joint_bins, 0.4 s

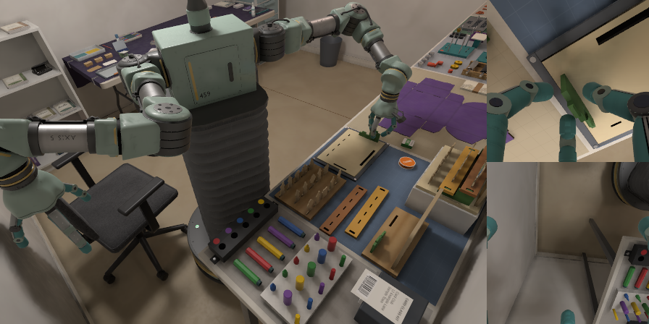R joints 94 -8 71 99 30 139 -55, 429 -454 309, 0 0 -100, 0 100 0, 142, tips 0 -82 147, 71 41 147, -71 41 147. L joints 86 101 -113 103 -112 74 -87, 250 581 51, 1 -7 -100, 39 -92 7, 35, tips 0 26 147, 22 -13 147, -22 -13 147. Torso joints 398. Base. Camera 899 -198 781, -69 22 -68, 38 92 -9

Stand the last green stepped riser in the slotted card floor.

128 128 128 128 128 128 128 255 128 128 128 128 128 128 128 128 128 126 135 161 138 119 167 106 62 128 128 128 128 128 128 128 128 128 128 128 128 128
